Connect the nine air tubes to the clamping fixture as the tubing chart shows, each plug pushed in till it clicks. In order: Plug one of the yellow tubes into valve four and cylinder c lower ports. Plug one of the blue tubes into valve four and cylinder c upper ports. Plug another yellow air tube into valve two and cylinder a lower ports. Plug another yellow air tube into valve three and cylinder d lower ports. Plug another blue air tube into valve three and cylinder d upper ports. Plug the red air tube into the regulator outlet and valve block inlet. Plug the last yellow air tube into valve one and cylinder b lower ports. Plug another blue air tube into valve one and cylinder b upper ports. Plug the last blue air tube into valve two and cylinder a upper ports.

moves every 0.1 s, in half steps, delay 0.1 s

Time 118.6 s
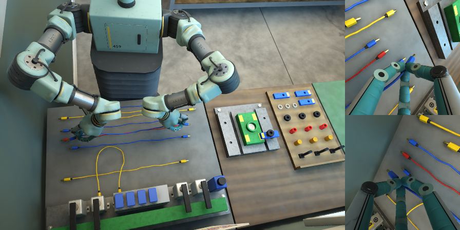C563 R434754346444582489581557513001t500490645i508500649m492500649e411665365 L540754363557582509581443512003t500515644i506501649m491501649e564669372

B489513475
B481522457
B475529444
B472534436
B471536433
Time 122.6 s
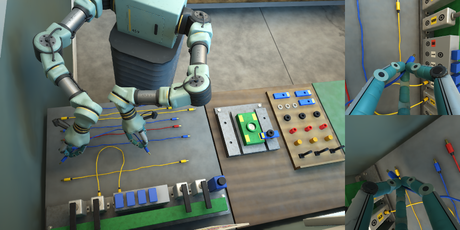C563 R428750325462584462564553555001t500490645i508500649m492500649e411689406 L497749335536580452552440439003t500515644i506501649m491501649e543680364

R503510456490450504500 L442512437485530494500
R504510458490450504500 L444514438483530493500
R505510463489452506500 L447514439482530492500
R503508467486452507500 L452514443482528492500
R506510470486452507500 L458516446482528490500
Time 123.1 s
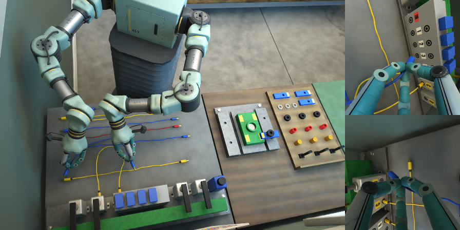C563 R428752314476581446540559570001t500490645i508500649m492500649e408696408 L485751321529572437536431437003t500515644i506501649m491501649e536692364

R505510472484454506500 L465516449480528490500
R506510474484454508500 L470516453480528490500
R507508477482454508500 L476514458480528492500
R508508482481456509500 L483514463480526492500
R510506487482462506500 L488512471482522492500
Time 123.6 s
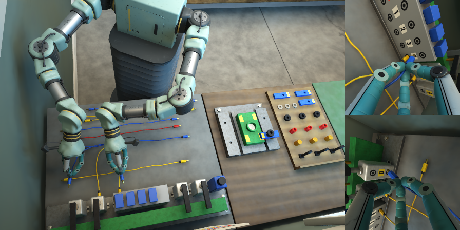C563 R430755307493573432512568572001t500490645i508500649m492500649e403702411 L477755309520562424518421441003t500515644i506501649m491501649e533700365

R508502492487472505500 L495508481485516494500
R506500496492484503500 L498504490
R504498500495492502500
hold
hold
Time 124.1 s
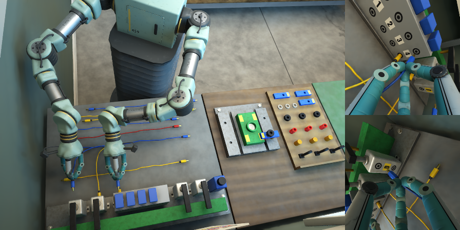C563 R431756305504567426496574567001t500490645i508500649m492500649e400705413 L475757304514554417509416447003t500515644i506501649m491501649e533703365

hold
hold
hold
hold
R505498504 L504496502
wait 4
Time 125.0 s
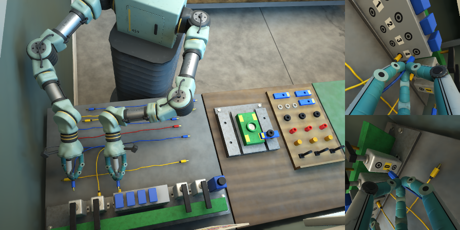C563 R432756305504567425496575566001t500490645i508500649m492500649e400706413 L475757304513554417509416447003t500515644i506501649m491501649e533703365

L507492494504502502500
L512488488506504500500
L511490485506504500500
L505496489
L499502491
R500496504 L497504492
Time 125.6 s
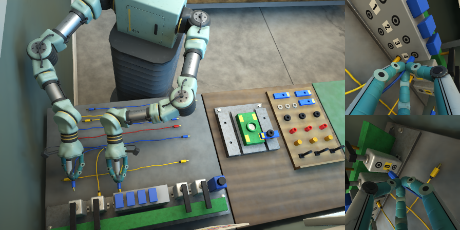C563 R432756305504567425496575566001t500490645i508500649m492500649e400706413 L476756302512556418508417444003t500514644i506501649m491501649e535702365

L496504494
L498504495
L500500494
L503498493
L508494492
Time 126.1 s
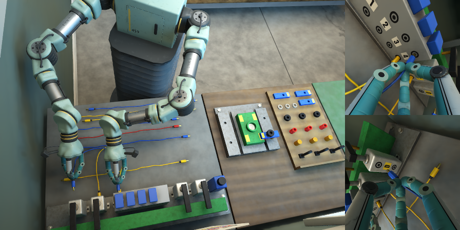C563 R432756305504566425496575566001t500490645i508500649m492500649e400706413 L475757300512556418508417444003t500514644i506501649m491500649e534703365

L508492492
L509492493
L507494494
Lt500500501i486504492m516504492
Lt500499500i485505491m517505491
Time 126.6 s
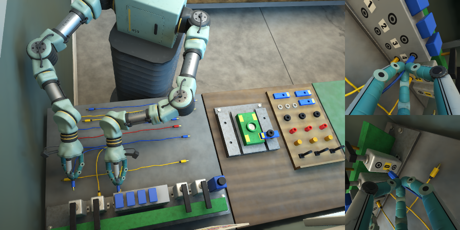C563 R432756305504567425496575566001t500490645i508500649m492500649e400706413 L476757299512556418508417444002t500513644i506501649m491500649e534703365

Lt500498499i483506490m518506490
Lt500501500i487504493m515504493
L504498495
L504498491t500500501i485504492m516505492
L506498485t500499500i484505491m517505491
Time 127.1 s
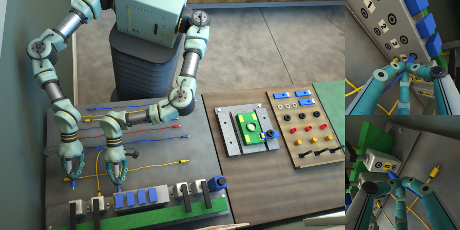C563 R432756305504566425496575566001t500490645i508500649m492500649e400706413 L476757299511557418508417444002t500513644i506501649m491500649e534703365

L508496482t500498499i483506490m519506490
L511496479t500499500i484506491m518506491
L513494473t500499500i483507490m519507490
L517494470t500499500i482508489m520508489
L518492466t500499500i480509488m521509488
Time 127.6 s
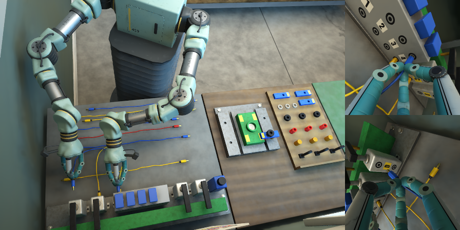C563 R431756306504566425496575566001t500490645i508500649m492500649e400706413 L475757298511557418508418444001t500511643i506499649m492498649e534703365

L518494468t500498499i479510487m522510487
L515494474t500497499i478510486m522510486
Lt500497499i477511485m523511485
Lt500496499i476512484m524512484
Lt500496498i475513482m525513482
